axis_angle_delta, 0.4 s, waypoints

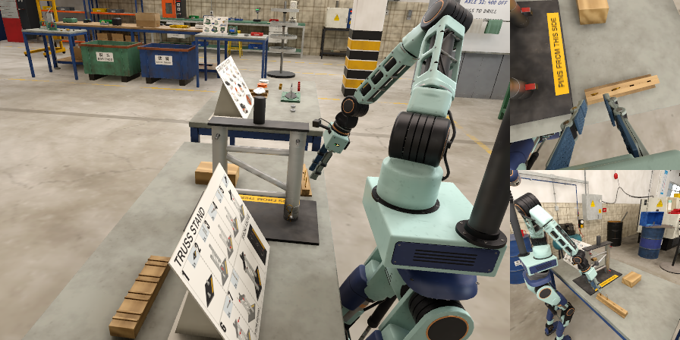R 201 -458 106, 36 -16 -92, 4 -98 19, 40. Base. Camera 322 783 671, 7 -90 -42, -99 -10 4

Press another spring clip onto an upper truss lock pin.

position: 0.4 -0.2 -0.9; rotation: -0.17 0.32 0.93 0.1; gripper: 3.4
base: 0.0 0.0 0.0
